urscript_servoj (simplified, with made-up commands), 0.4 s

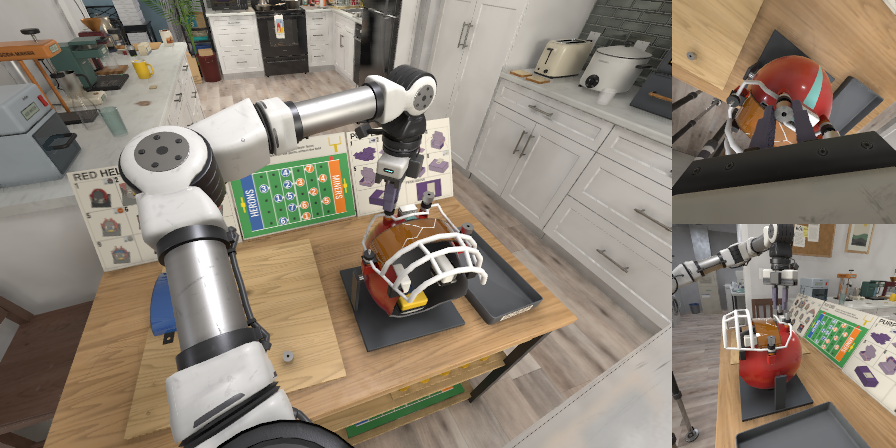R joints -8 111 85 94 69 93 -125, 626 -346 323, 0 0 -100, 61 -79 0, 24. Torso joints 683. Base. Head -25 43. Camera 245 -36 700, 66 -31 -68, -43 -90 0
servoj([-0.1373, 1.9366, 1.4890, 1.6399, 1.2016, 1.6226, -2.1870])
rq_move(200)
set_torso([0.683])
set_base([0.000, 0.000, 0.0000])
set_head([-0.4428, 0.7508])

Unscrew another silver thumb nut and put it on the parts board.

servoj([-0.1369, 1.9434, 1.4972, 1.6366, 1.1936, 1.6165, -2.7231])
rq_move(165)
set_torso([0.684])
set_base([0.000, 0.000, -0.0001])
set_head([-0.4456, 0.7504])
